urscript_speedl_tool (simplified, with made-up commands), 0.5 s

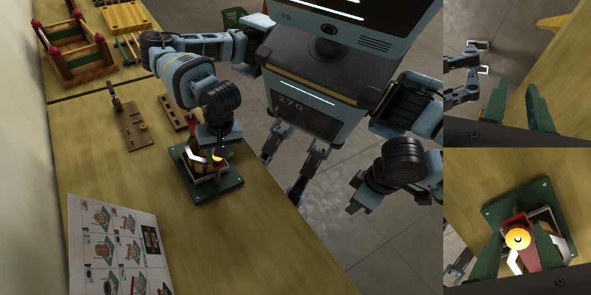R 6 560 403, 0 100 0, -97 0 -24, 40. L 363 584 269, 0 100 0, -68 0 -73, 24. Base. Camera 1566, 2 79 61, 100 -3 0

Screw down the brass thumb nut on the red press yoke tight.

right: speedl(in_tool([0.000, 0.001, 0.000, 0.00, 0.00, 0.85]), a=5)
right: rq_move(255)
left: speedl(in_tool([0.000, 0.000, 0.000, 0.00, 0.00, 0.00]), a=5)
left: rq_move(199)
set_base([0.000, 0.000, 0.000])
